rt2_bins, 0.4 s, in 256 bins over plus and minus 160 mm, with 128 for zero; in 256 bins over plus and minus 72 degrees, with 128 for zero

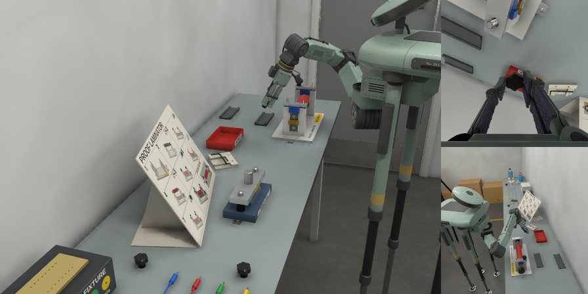R 598 112 176, 42 13 -90, -67 72 -21, 32. Base. Camera -362 1529 735, 59 -69 -41, -77 -64 -3

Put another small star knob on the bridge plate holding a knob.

0 126 61 154 100 128 165 203 128 128 128
